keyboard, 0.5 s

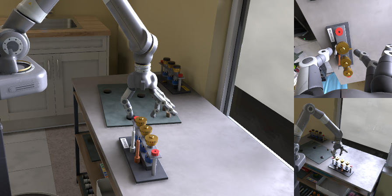R 15 590 1150, 3 100 0, 100 -3 5, 67, tips 0 -46 178, 30 123 159, 0 45 180, -30 125 157. Base. Camera 759, 3 42 91, 100 -6 0

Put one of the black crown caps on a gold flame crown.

> z85 thumb 0 -36 -5 index 0 0 -1 middle 0 33 -4
